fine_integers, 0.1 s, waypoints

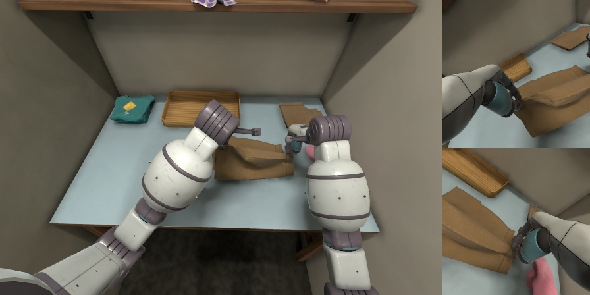R 622 -231 909, -7 -1 -100, 100 4 -7, 0, tips 21 55 150, 31 66 153, 6 67 153. L 586 36 986, 4 1 -100, -99 -12 -4, 0, tips 23 -52 151, 30 -71 154, 6 -66 153. Base. Camera 124 6 1529, 63 5 -78, 8 -100 0
62150,-23110,90890,-21458,-22348,791,0,2108,5527,15044,3057,6622,15332,588,6714,15330,58628,3631,98635,-23306,20566,-420,0,2277,-5216,15110,3009,-7056,15446,584,-6570,15273,0,0,0

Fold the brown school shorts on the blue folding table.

66016,-22496,89702,-22787,-20307,1357,75,2411,7202,14338,2872,5445,14798,633,6129,15043,65819,4820,96270,-25854,18200,212,71,2447,-7037,14363,2922,-5427,14804,643,-6149,15064,-19,10,0
